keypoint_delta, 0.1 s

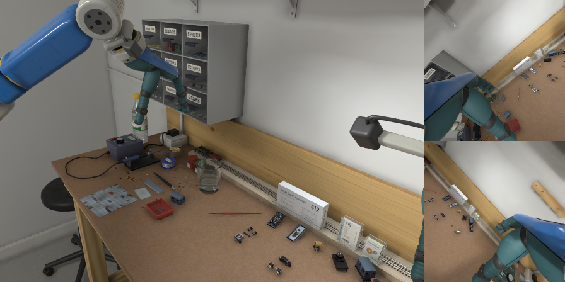R 254 238 263, 0 100 0, 69 0 72, 96, tips 15 -12 123, 21 106 124, 4 106 125. L -99 206 603, 0 100 0, -69 -1 -73, 96, tips 15 12 123, 21 -106 124, 4 -106 125. Base. Camera 557, 1 41 91, 100 -2 0

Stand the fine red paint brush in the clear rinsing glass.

R499500500500499499500499499 L499500499500500501500499501 B504500474
